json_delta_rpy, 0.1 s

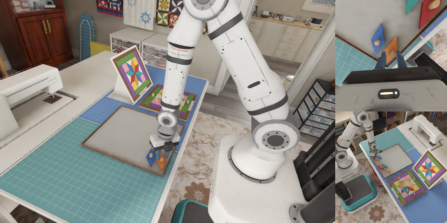R 378 -11 48, 0 0 -100, -73 -68 0, 28. Base. Camera 270 488 662, 18 -78 -59, -94 -31 12

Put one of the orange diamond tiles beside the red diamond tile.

{"arm": {"position": {"x": 0.0, "y": 0.0, "z": -4.5}, "rotation": {"roll": 0.2, "pitch": 0.1, "yaw": 0.0}, "grip": 0.00}}
